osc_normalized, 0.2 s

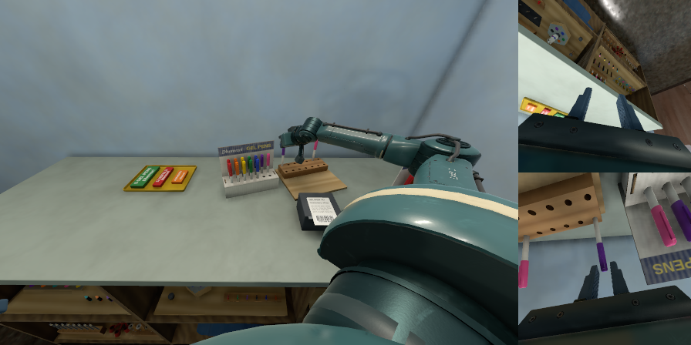R 538 -574 161, 73 -30 -62, 38 93 0, 21. L 467 244 139, 42 -7 -90, 17 99 0, 46. Base. Head -40 36. Camera 97 -57 494, 62 -52 -58, -64 -77 0

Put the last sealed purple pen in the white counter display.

[0.064, -0.026, -0.052, 0.000, 0.000, 0.000, 0.61, 0.000, 0.000, 0.000, 0.000, 0.000, 0.000, 0.17, 0.000, 0.000, 0.000, 0.000, 0.000]
